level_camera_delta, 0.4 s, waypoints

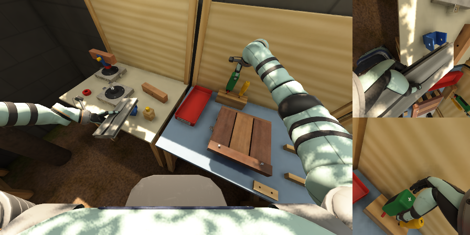R 348 412 599, -2 100 1, 39 0 92, 64, tips 13 1 105, 18 78 106, 3 77 105. L -284 466 346, 93 2 37, 0 -100 4, 14, tips 17 -26 104, 18 -54 105, 3 -52 105. Base. Head 0 52. Camera 1456, 0 82 58, 100 0 0

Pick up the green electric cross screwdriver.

R499545500500500500487t500506500i500493500m500492500 L500499500500500500486t500473488i499523489m500508497 B500500500 E501499
